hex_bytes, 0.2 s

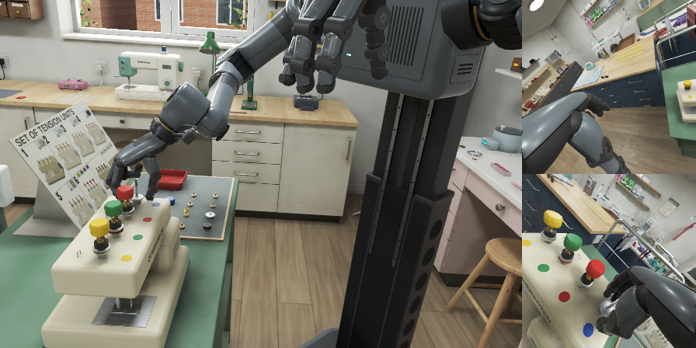R -242 391 755, -3 100 -1, -96 -3 -28, 36, tips 16 20 124, 26 73 125, 6 73 124, -13 40 66. L 83 55 393, 0 100 0, 78 0 62, 96, tips 17 13 122, 29 -106 123, 6 -107 125, -18 -107 121. Camera 597, 2 40 92, 100 -6 0

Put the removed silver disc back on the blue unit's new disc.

7FA80570F8008008009E4800800800800800800800800800800800800800800800800800800000800800800800800800800800800800800800
